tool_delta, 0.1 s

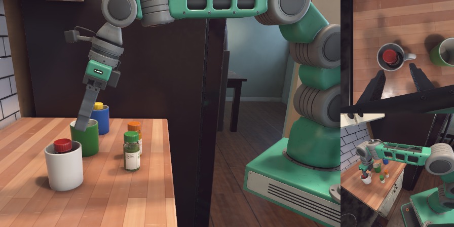R -199 192 557, -35 94 -6, -19 0 98, 54. Camera 1257, 1 29 96, 100 -3 0

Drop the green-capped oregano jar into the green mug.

R450516479499497503506
